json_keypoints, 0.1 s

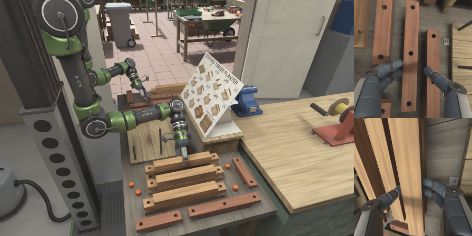R 428 -278 906, 0 -31 -95, 0 95 -31, 33, tips 0 -24 144, 12 26 146, -12 26 146. L 345 316 898, 40 -12 -91, -5 -99 11, 43, tips 0 31 146, 12 -29 146, -12 -29 146. Base. Camera 230 -921 1626, 21 78 -59, 97 -25 1
{"right": {"points": [427.6, -241.7, 1019.7, 427.5, -303.8, 913.7, 427.7, -253.1, 897.4], "thumb": [0.0, -24.4, 144.0], "index": [11.5, 25.9, 146.5], "middle": [-11.5, 25.9, 146.5]}, "left": {"points": [296.8, 330.8, 1006.9, 343.5, 284.6, 901.7, 346.4, 347.4, 894.4], "thumb": [0.0, 31.0, 145.5], "index": [11.5, -29.4, 146.2], "middle": [-11.5, -29.4, 146.2]}, "base": [0.0, 0.0, 0.000]}

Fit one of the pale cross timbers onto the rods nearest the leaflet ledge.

{"right": {"points": [427.0, -241.4, 1077.0, 426.9, -296.7, 968.7, 427.1, -260.1, 956.9], "thumb": [0.0, 7.0, 129.5], "index": [11.5, -2.1, 135.5], "middle": [-11.5, -2.2, 135.5]}, "left": {"points": [296.3, 330.9, 1007.0, 343.0, 284.4, 901.8, 345.8, 347.7, 894.4], "thumb": [0.0, 31.3, 145.5], "index": [11.5, -29.8, 146.2], "middle": [-11.5, -29.8, 146.2]}}
